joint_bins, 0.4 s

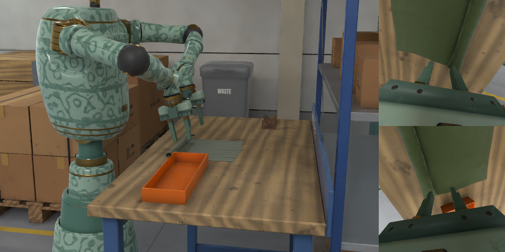R joints 85 32 -109 117 83 -88 29, 401 -112 930, 24 -1 -97, 97 1 24, 41. L joints 94 28 -119 117 83 -78 30, 402 110 932, 24 0 -97, -97 0 -24, 41. Torso joints 400. Base. Camera 793 -1745 1359, -21 95 -23, 98 22 0

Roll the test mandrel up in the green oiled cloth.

122 120 117 150 71 95 185 135 123 118 118 151 69 87 198 133 128 128 128 128
